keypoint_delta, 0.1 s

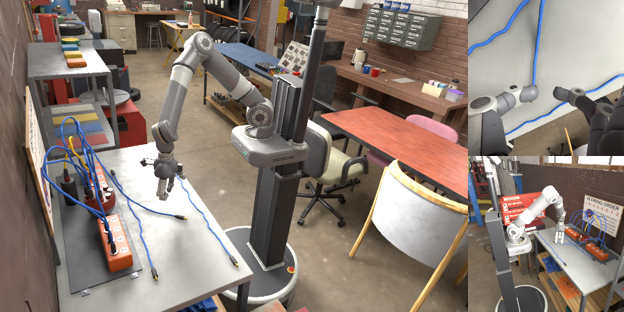R -216 814 1063, 0 100 -1, 16 1 99, 22, tips 0 -24 158, 30 124 157, 0 21 160, -30 123 159. Base. Camera 904, 4 50 87, 100 -7 0

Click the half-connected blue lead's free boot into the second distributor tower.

R529517465513502514515498504t500500499i500500500m500499500r500503498 B500500500
